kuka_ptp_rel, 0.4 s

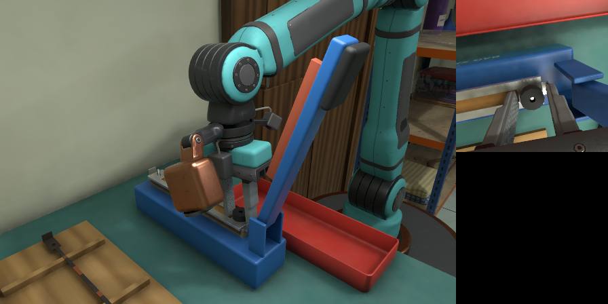R joints -6 5 103 8 73 -11, 684 94 103, -2 13 -99, -24 96 14, 34. Camera 990 464 442, -54 -72 -43, -80 61 0

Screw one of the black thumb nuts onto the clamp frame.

PTP_REL {A1 0.04, A2 -0.02, A3 0.10, A4 0.06, A5 -0.07, A6 -22.72}
GRIP(19.8)
